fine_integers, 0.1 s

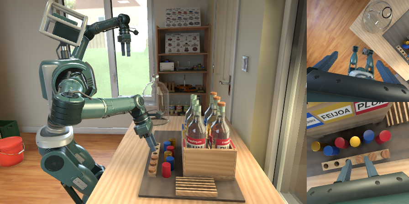R 332 -413 88, 31 -15 -94, -48 -88 -1, 36. L 388 151 460, 0 0 -100, 0 -100 0, 110. Base. Camera 30 -1167 509, 36 89 -26, 92 -38 -3
33182,-41269,8791,29274,-7510,5239,3627,38815,15139,45984,31411,6,23,11000,0,0,0

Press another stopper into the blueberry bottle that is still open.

33200,-41367,8292,29269,-7514,5233,3627,38813,15139,45981,31411,7,22,11000,8,5,2
